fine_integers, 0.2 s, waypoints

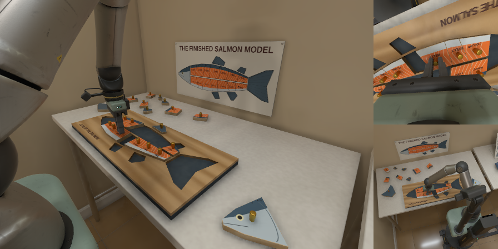R 379 327 867, 0 0 -100, 23 97 0, 12. Base. Camera 108 -300 1172, 64 64 -42, 70 -71 -2
37936,32664,86707,3610,31168,6,1185,0,0,0

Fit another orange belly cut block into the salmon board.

37940,32667,86707,3615,31167,14,2385,0,0,0
